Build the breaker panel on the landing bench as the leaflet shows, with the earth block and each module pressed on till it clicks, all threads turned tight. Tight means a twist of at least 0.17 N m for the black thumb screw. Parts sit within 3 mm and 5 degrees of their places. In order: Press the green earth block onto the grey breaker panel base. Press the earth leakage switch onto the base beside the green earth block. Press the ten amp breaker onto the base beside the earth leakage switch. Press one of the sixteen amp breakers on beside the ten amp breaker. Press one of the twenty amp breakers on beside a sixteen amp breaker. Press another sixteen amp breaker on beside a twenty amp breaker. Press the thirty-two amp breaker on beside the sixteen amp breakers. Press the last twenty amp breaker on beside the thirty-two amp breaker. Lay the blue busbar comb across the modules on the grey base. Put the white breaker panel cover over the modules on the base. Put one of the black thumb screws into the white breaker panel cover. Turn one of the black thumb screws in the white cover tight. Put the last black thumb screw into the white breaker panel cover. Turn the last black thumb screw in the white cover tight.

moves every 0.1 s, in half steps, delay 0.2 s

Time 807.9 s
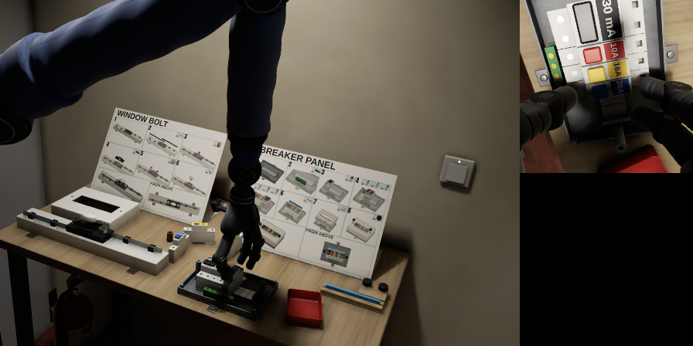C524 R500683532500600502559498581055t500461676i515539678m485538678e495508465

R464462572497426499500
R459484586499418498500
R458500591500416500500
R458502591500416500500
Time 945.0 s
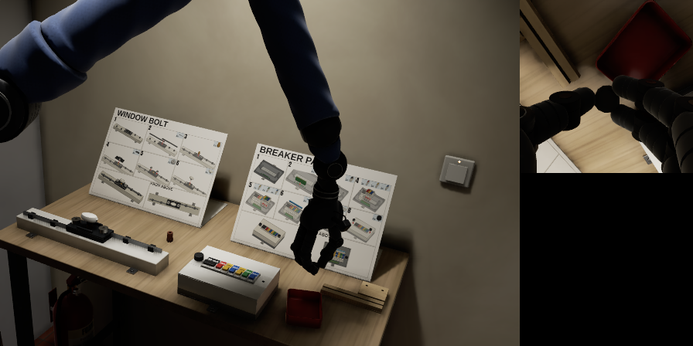C524 R546678530501600500420501440014t500478676i515515678m485516677e488495517

R421486483498414501500e472484548
R421492483499416503500e477490547
R422500485501420502500e486498541
R433516487501434502500
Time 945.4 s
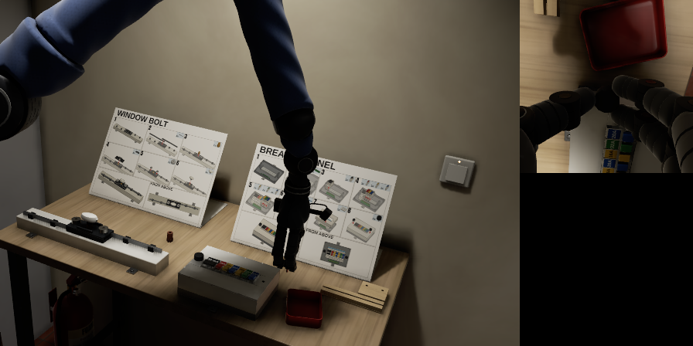C524 R527675526501600500480500402014t500478676i515515678m485516677e478487530

R451526492500454500500
R475524495501476502500
R491514497
hold
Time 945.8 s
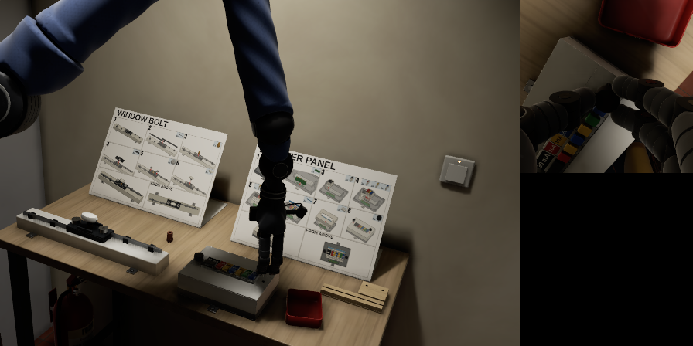C524 R517680525501600500516500401014t500478676i515515678m485516677e478488535

R498498497
hold
hold
hold
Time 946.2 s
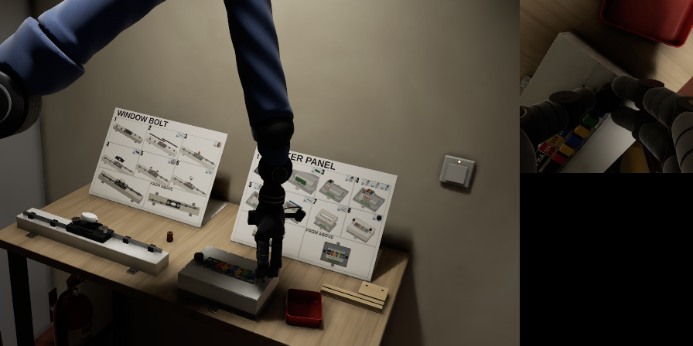C524 R517680525500600500517500401014t500478676i515515678m485516677e479489534

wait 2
R499498496
hold
Ri500495498
hold
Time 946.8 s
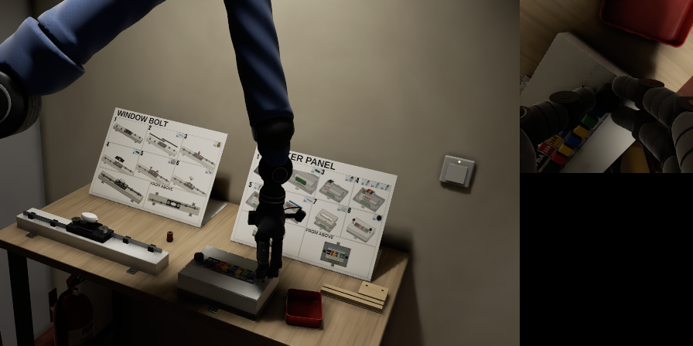C524 R517681525500600500516500401014t500478676i515515678m485516677e479489534

hold
R499498498499500498500
R501500497
R502500499499500498500
